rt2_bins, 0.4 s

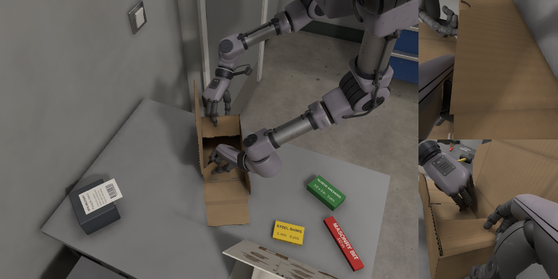R 255 -121 72, 1 37 -93, 76 60 25, 45, tips 15 11 124, 24 86 126, 5 55 103, -11 40 66, -27 37 60. L 318 51 24, 67 0 -74, -12 99 -12, 0, tips 11 -38 124, 21 -53 126, 5 -49 124, -12 -44 55, -28 -41 51. Base. Camera 424 706 1012, -9 -62 -78, -98 21 -5

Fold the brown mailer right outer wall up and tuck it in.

0 131 125 125 109 116 169 138 128 132 128 127 120 128 128 122 128 128 128 128 128 128 128 128 128 128 128 128 128 254 128 128 128 128 128 128 128 128 128 128 128 128 128 128 128 128 128 128
